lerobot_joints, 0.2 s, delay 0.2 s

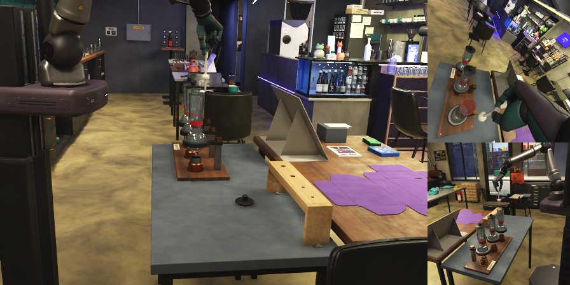R joints 27 26 66 99 -4 39 -35, 464 277 476, 0 0 -100, 38 92 0, 1, tips 15 35 124, 16 59 125, 7 45 63, -10 43 56, -22 42 51. Torso joints 824. Base. Camera 597 -1229 544, -6 96 -26, 100 7 3
{"j1.pos": 27.0, "j2.pos": 26.3, "j3.pos": 66.3, "j4.pos": 98.7, "j5.pos": -4.1, "j6.pos": 38.8, "j7.pos": -35.1, "grip.pos": 1, "thumb_x.pos": 15.2, "thumb_y.pos": 35.3, "thumb_z.pos": 123.6, "index_x.pos": 16.1, "index_y.pos": 58.5, "index_z.pos": 124.7, "middle_x.pos": 6.6, "middle_y.pos": 44.7, "middle_z.pos": 63.3, "ring_x.pos": -10.1, "ring_y.pos": 43.3, "ring_z.pos": 55.7, "little_x.pos": -22.0, "little_y.pos": 42.2, "little_z.pos": 50.5, "t1.pos": 824.3, "forward.pos": 0.0, "left.pos": 0.0, "turn_left.pos": 0.0}

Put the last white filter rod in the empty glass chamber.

{"j1.pos": 21.5, "j2.pos": 25.2, "j3.pos": 66.2, "j4.pos": 100.0, "j5.pos": -4.3, "j6.pos": 37.1, "j7.pos": -31.9, "grip.pos": 0, "thumb_x.pos": 17.0, "thumb_y.pos": 47.4, "thumb_z.pos": 119.5, "index_x.pos": 16.9, "index_y.pos": 47.9, "index_z.pos": 121.3, "middle_x.pos": 6.5, "middle_y.pos": 44.7, "middle_z.pos": 63.2, "ring_x.pos": -10.2, "ring_y.pos": 43.6, "ring_z.pos": 55.6, "little_x.pos": -21.7, "little_y.pos": 42.2, "little_z.pos": 50.5, "t1.pos": 824.3, "forward.pos": 0.1, "left.pos": 0.0, "turn_left.pos": 0.0}
